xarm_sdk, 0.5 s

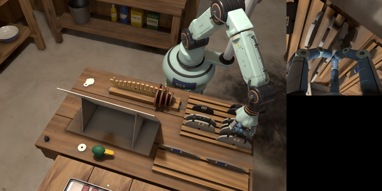R 407 291 956, 1 0 -100, 100 -1 1, 5, tips 0 -14 132, 8 5 131, -5 5 132. Base. Camera 1077 29 1882, -61 -17 -77, -29 96 2
arm.set_servo_cartesian([407.4, 291.0, 956.5, 179.6, 0.2, 89.4])
arm.set_gripper_position(28)
arm.move_thumb(0.0, -14.4, 132.5)
arm.move_index(7.7, 5.3, 131.4)
arm.move_middle(-5.3, 5.1, 132.3)
base.move(0.0, 0.0, 0.0)

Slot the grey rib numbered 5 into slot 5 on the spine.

arm.set_servo_cartesian([396.3, 242.1, 1059.4, 179.6, -0.4, 99.3])
arm.set_gripper_position(0)
arm.move_thumb(0.0, -7.4, 128.6)
arm.move_index(1.3, 0.2, 126.3)
arm.move_middle(1.2, -0.5, 126.2)
base.move(0.0, 0.1, 0.0)
